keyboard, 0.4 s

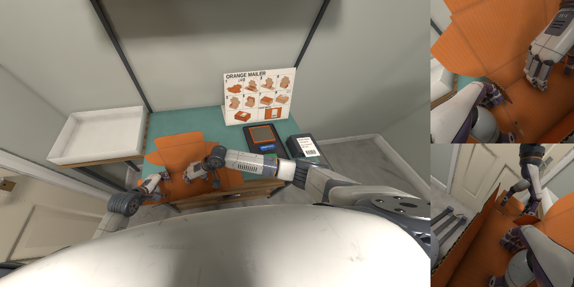R -90 701 235, 0 100 0, -99 0 -13, 61, tips 17 8 124, 22 85 125, 4 83 124, -12 85 121, -28 87 109. L -236 687 197, 26 96 2, 4 1 -100, 62, tips 15 -9 125, 21 -87 125, 4 -85 125, -12 -86 122, -28 -88 109. Base. Head -9 57. Camera 1568, 0 84 54, 100 0 0

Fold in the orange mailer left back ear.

R> x3 L> d31 f3 w22 i9 q9 j6 x21 thumb 1 -18 -2 index 0 13 0 middle 0 4 -1 ring 0 2 0 little 0 4 0
